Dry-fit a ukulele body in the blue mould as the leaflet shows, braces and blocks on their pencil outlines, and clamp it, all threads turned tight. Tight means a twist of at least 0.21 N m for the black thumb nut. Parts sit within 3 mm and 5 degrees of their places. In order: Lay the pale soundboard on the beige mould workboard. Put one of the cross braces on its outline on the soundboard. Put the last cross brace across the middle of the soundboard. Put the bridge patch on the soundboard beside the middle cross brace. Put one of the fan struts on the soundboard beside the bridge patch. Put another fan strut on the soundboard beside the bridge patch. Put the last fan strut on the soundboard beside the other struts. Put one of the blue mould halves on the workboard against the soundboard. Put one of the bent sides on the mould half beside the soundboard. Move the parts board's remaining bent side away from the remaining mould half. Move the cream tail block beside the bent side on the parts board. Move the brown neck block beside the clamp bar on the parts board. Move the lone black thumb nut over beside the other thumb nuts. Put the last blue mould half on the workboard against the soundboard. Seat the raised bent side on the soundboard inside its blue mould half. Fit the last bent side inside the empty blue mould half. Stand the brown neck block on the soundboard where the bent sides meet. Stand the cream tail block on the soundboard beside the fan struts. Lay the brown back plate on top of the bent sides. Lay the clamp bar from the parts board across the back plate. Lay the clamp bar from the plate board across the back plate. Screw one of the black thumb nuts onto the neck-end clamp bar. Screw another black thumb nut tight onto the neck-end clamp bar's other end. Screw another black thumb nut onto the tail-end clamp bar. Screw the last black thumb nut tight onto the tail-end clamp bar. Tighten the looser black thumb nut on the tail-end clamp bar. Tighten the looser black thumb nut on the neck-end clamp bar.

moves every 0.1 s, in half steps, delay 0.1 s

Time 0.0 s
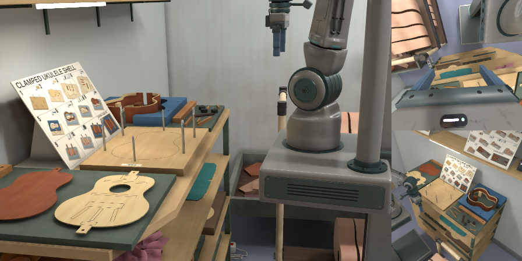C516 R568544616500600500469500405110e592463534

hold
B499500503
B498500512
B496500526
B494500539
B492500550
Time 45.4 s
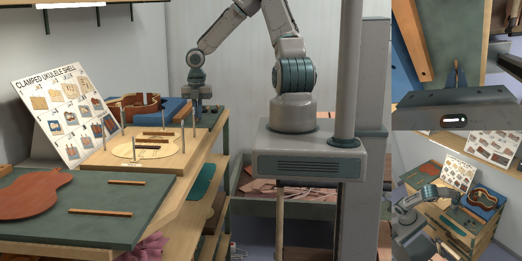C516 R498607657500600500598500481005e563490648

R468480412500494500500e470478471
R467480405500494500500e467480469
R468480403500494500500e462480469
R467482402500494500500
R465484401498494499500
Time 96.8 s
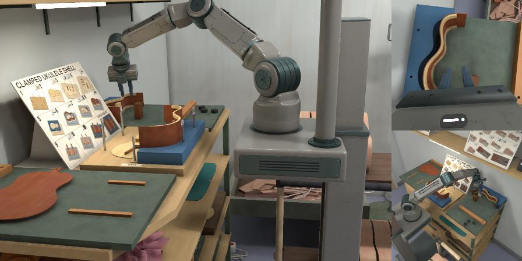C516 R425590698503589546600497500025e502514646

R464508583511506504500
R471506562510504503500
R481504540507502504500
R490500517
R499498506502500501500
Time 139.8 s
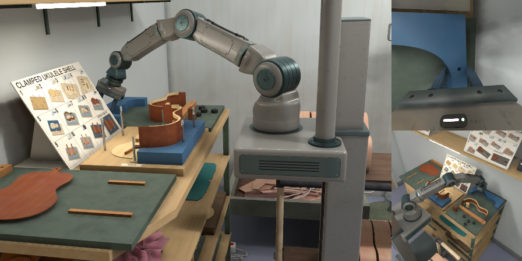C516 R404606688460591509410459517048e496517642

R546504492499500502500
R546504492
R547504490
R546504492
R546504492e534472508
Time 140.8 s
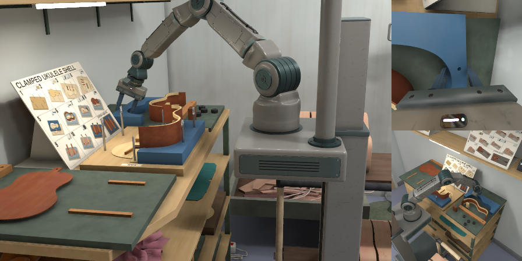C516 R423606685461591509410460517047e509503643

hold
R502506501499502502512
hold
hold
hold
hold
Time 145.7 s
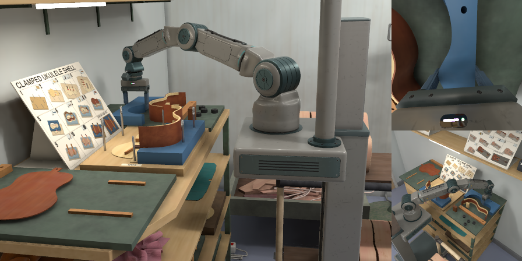C516 R434606708500600500402500520078e497529649

R500422496
R506420490
R512422479
R521428459e531418479
R530434441e540402470
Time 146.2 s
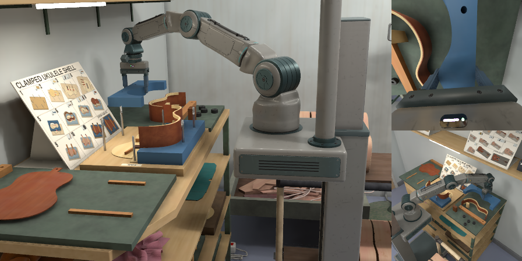C516 R436587703500600501402500520078e501514645

R540448424e547396458
R546460413e550400450
R550468406e550408446
R551468405e549418443
R548468405e547428442
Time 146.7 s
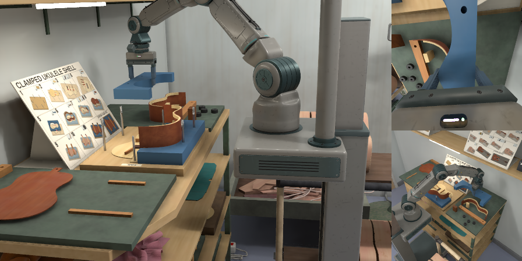C516 R448577680499600501402499520078e515488631

R546470404e547438442
R544472403
R538474402
R512482400
R483492398
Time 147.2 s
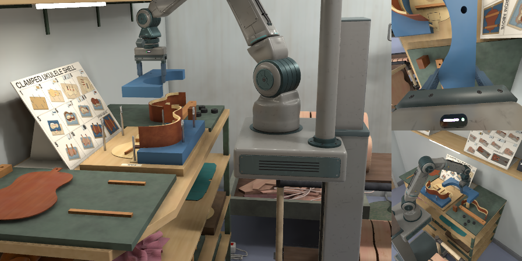C516 R457571653499600501402499520078e526473614

R464498398
R457502399
R456502401
R456502401
R458502402
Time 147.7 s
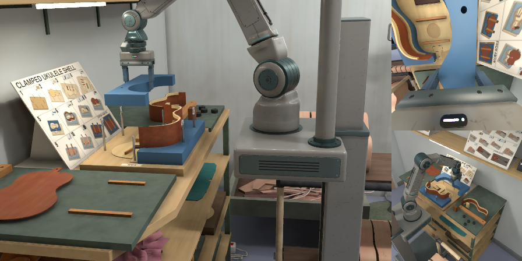C516 R445572626500600501402500520078e521473605

R457502403e473508482
R460502410e471510486
R466504423
R479512449
R491518476
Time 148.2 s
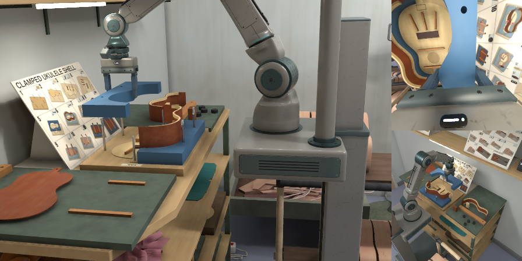C516 R435575604500600501402500520078e513475600

R497512494
hold
hold
R503494499
R502496501
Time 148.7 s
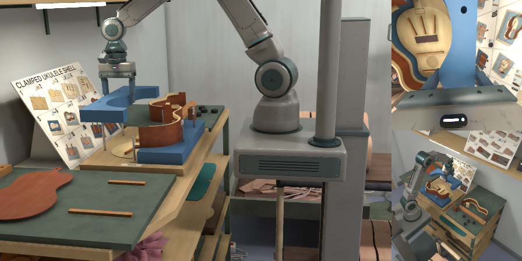C516 R435577603500600500402500520078e512476600

R500506500
R501514498
R501514498
R503510499497498501500
R503508499
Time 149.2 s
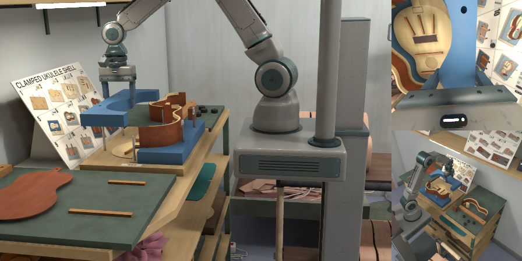C516 R435581603499600500402499519078e511477600

R500506500498500499500
R500504500
R501504498
hold
R500498500
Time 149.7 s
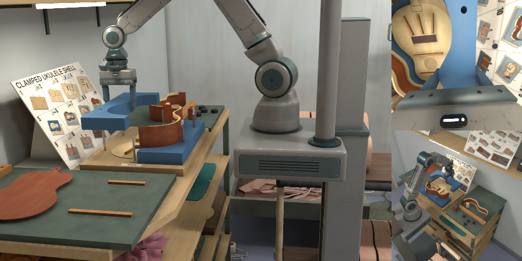C516 R435583603500600500402500519078e510478601

hold
hold
R500510500
R500526500
R500536500
R500536500
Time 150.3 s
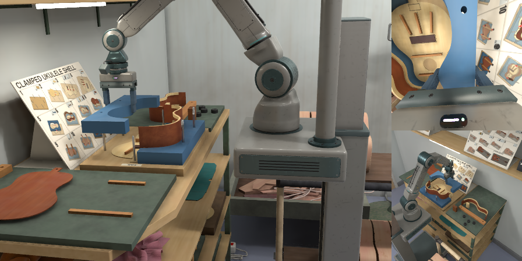C516 R435588603500600500402500519078e507479601

R500538500
R500540500
R500540500
R500538500499500502500e482518511
R500536500e482518511
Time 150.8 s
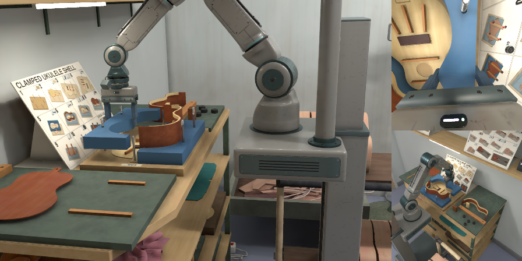C516 R435600603500600500402500519078e501484603

R500534500e482516508
R500526500e485514505
R500514500e491510504
R500504500e496504502
Re499500502
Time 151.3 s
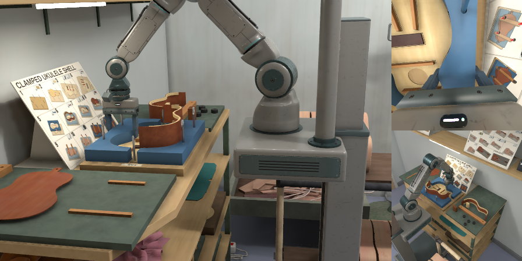C516 R435607603499600500402500519078e498487604

hold
hold
R500500500502500501511
hold
hold
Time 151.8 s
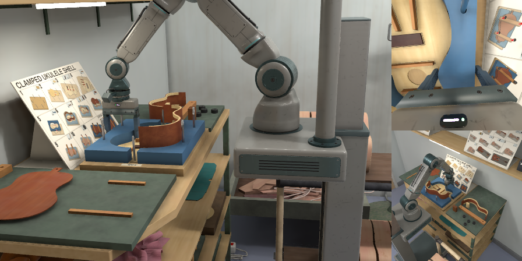C516 R435607603499600500402499519089e498487603

hold
hold
hold
R500478500
R503456499
R517440494500494500500
